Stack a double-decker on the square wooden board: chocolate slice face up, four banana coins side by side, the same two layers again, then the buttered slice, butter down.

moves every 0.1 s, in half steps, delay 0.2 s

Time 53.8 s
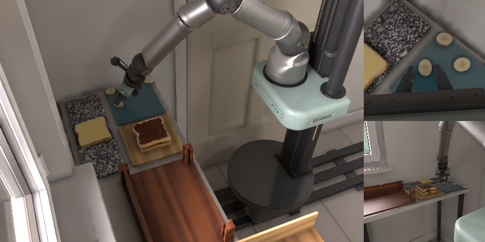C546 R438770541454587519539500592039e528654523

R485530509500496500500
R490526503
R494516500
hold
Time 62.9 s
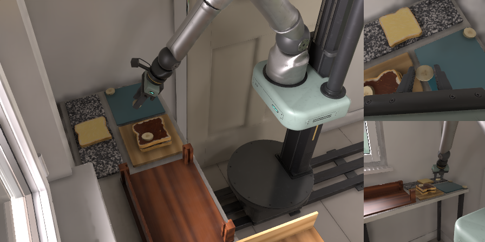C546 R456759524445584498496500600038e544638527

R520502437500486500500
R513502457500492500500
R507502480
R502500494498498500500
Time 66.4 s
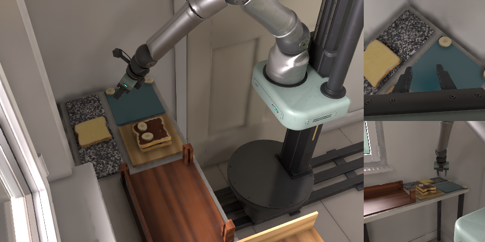C546 R440758538452585520539501592048e536646523

R462536571500530500500
R466544562500526498500
R475540544500518500500
R486532525500510500500
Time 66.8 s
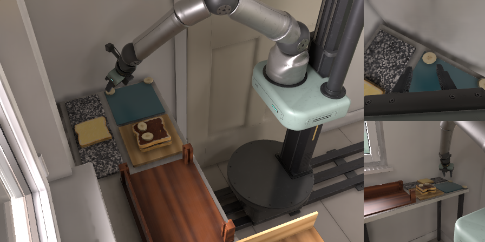C546 R431764554458586531559500580048e526655525

R495516512
R498506504500502500500
hold
hold
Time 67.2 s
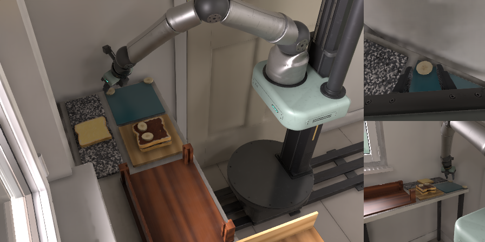C546 R428770559461586533565500576048e520662526

R494512504
R490524507
R491530509
R492526506
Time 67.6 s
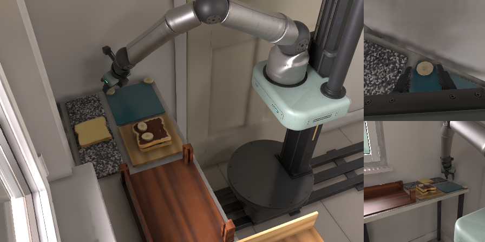C546 R427772559461586534565500576048e519663526

R494516504
hold
hold
R500500500500500500490
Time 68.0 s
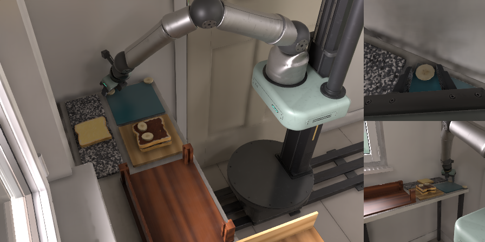C546 R425776561461586534565500576048e516668527

hold
hold
hold
hold
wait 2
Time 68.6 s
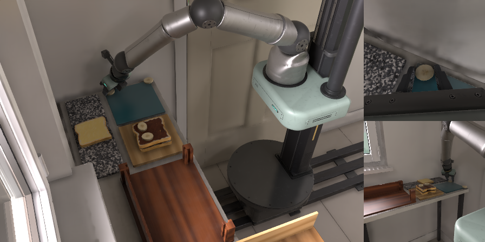C546 R425776561461586534565500576038e516668527

hold
R500496500
R500492498
R504476496500498500500
R509458489500494500500
R520436473500486500500
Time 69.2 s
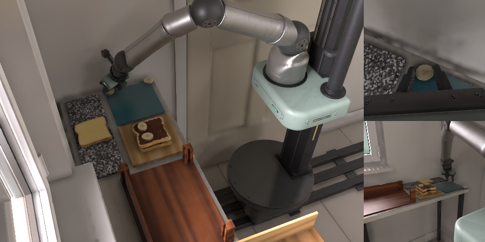C546 R426775560461586534565500576038e516667527

R533430456500480500500
R548440437500474500500
R557460424502470500500
R565478416500466500500
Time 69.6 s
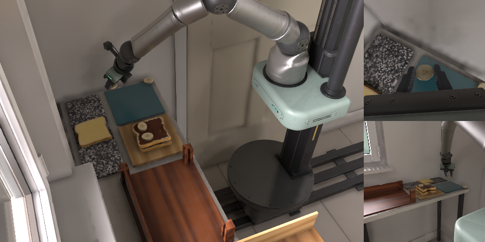C546 R430763555458586529558500582038e524656527

R567492416500466500500
R567498416500466500500
R567500412500464498500
R567500414500466498500
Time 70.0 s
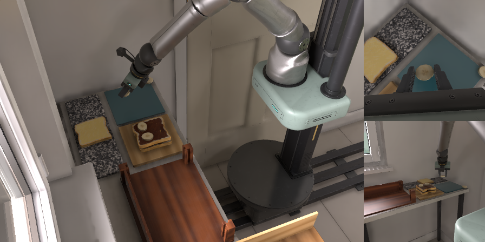C546 R446757535451585517532500595038e538644523

R569502413500466500500
R570504411500466500500
R569504413500468500500
R565506416500468500500
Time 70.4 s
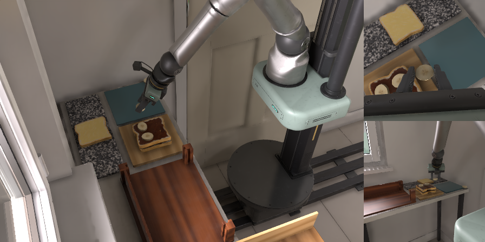C546 R461757516448585503506500600038e548638520

R561510422500472498500
R548510441500480498500
R533508458500486500500
R517504479500492500500
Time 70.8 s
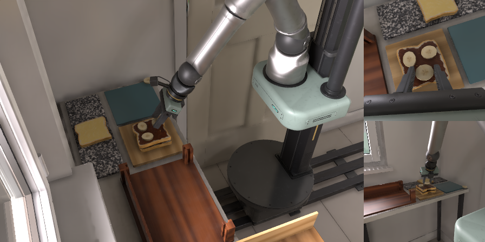C546 R476759498449586492484500599038e557636516

hold
hold
hold
R496512500
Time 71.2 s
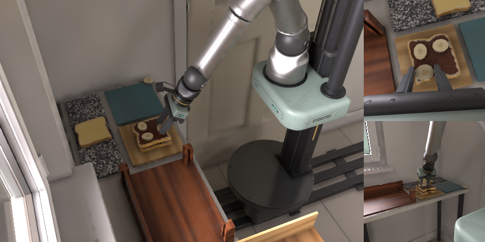C546 R479760494450586490479499598038e560636514

R492522501
R490526499
R492524499
R494516498
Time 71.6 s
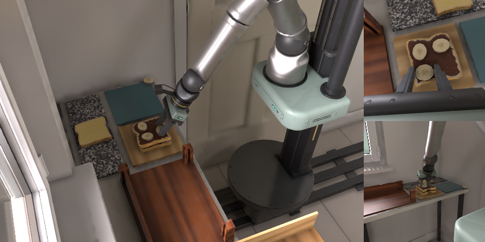C546 R478763494450586490479499598038e558637513

R498506500500500500507
hold
hold
hold
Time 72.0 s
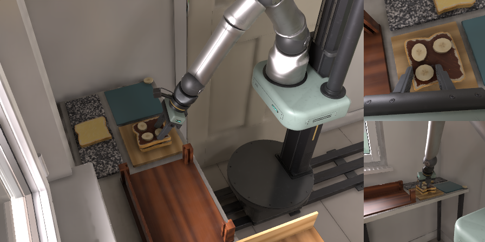C546 R477766494450586490479499598045e555640511

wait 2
R499484508500506500500
R495466522498512500500
R491458549498522500500
R487462575500532498500
R486476591500540496500
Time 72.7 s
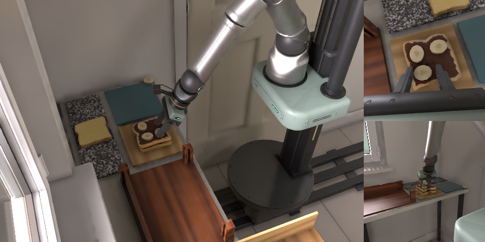C546 R476762496449586491483500599045e557638513

R485492603500544496503
R483500607500544498500
R483500607500544498500
R485500605500544498500
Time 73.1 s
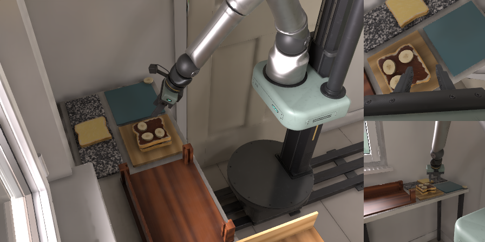C546 R473756516451587505512501599047e558635517

R485500603500544498500
R485504603500544498500e463510518
R485508605498544498500e457514521
R485518603498542498500e451522517
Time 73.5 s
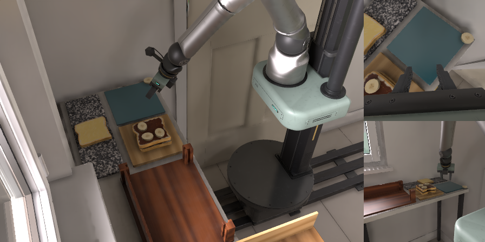C546 R469756539456588521544501590048e553636519

R486528597500538498500
R488540589500534498500
R489546577500530498500
R492542557500520498500
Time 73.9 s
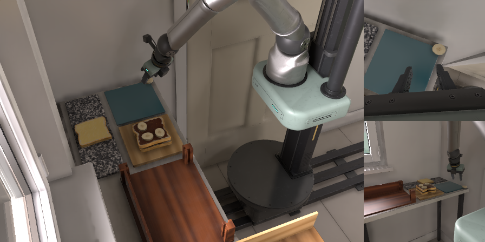C546 R466760561467589532570501571048e542641523

R496532534500512500500
R499516514
hold
R500500500
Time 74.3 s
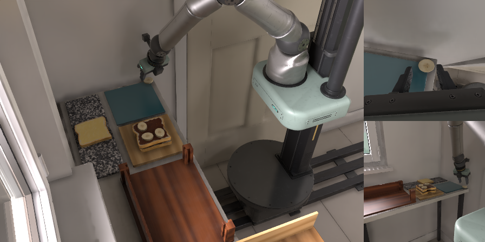C546 R464769574473589537581500558048e532648526

hold
R500502500500502500500
R498512504500506500500
R495522510500510500500
R493528514500512500500
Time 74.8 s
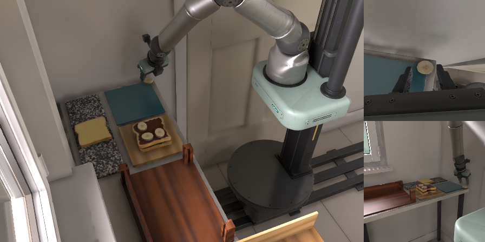C546 R464770575474589537582500557048e531649526

R495526512500510500500
R499516508500506500500
hold
R500500500
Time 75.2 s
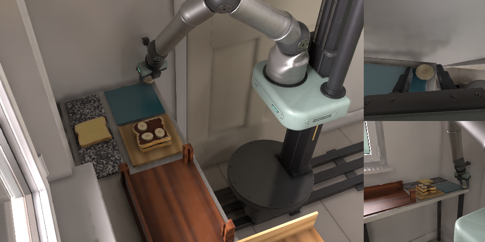C546 R462776577477589539586500551048e527654525

R500500500500500500490
hold
hold
hold
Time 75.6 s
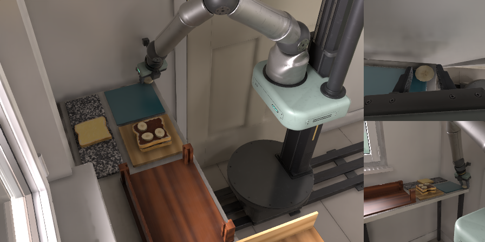C546 R462776578477589540587500550039e526655525

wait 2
R500498500
R500492498
R500476494500496500500
R501458488500492500500
R504438468500480500500
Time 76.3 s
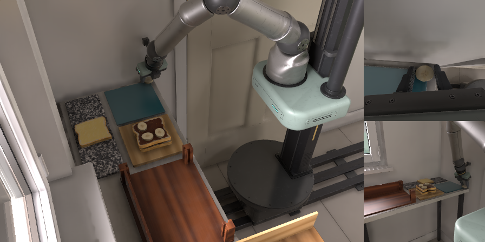C546 R462775578477589540587500550038e527654525

R506430443500468500500
R509442421500458500500
R510462407500450500500
R512480399500446500500
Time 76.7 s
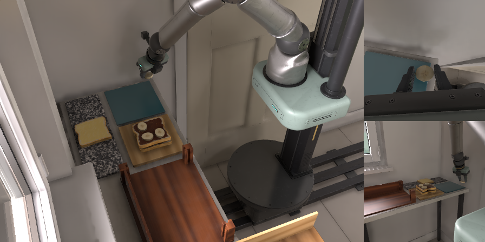C546 R463763570471589536578500563038e536644525

R513492397500446500500
R513500395500446498500
R513502395500446498500
R513502395500448500500
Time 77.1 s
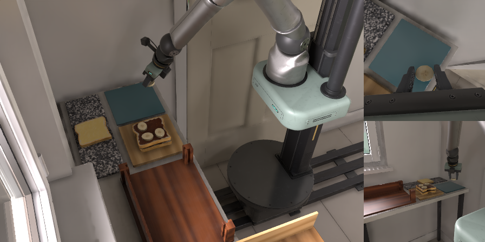C546 R466758549459589522548500588038e547636526

R515504393500448500500
R517506393500448500500
R516506401498452500500
R513508421498464500500
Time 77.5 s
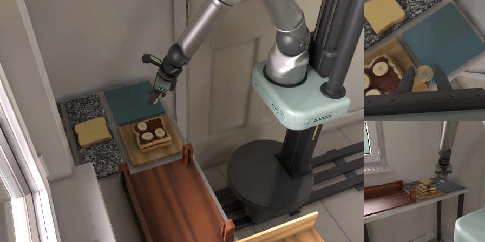C546 R470758525455589504508499600038e551634527

R507508447500478500500
R504504474500488500500
hold
R500500502
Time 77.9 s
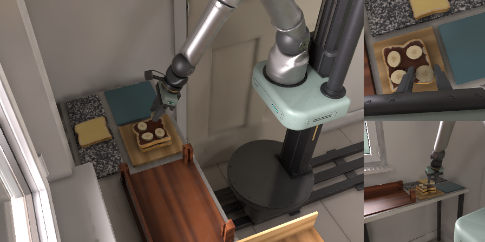C546 R473760508455589492481499598038e550634527

hold
hold
R496512500
R492522499
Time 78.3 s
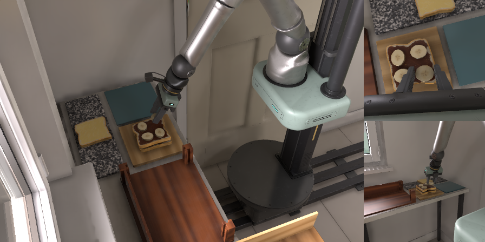C546 R473760507455589491479500598038e550634528

R490526499
R492522499
R496514498
R498506500500500500506
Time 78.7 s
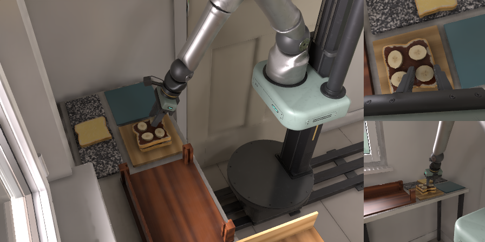C546 R471764507455589491479500598038e547637526

hold
hold
hold
hold
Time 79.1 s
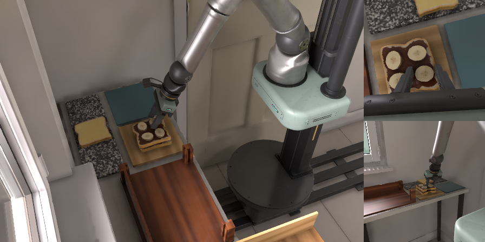C546 R471766507455589491479500598044e545638525

hold
R494484500498508498500
R484466501494518496500
R466464502490532493500
R448472501485546489500
R434484502483558489500e470522498
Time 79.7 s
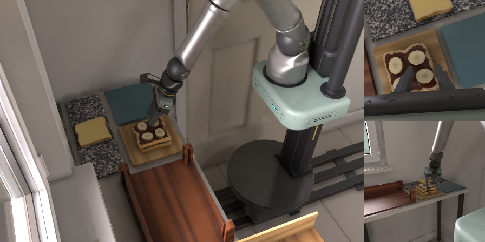C546 R468761507456590492489503599044e546636527

R428494503481564489500
R426502503479566487500
R424504503477566487500
R422508503477566487500
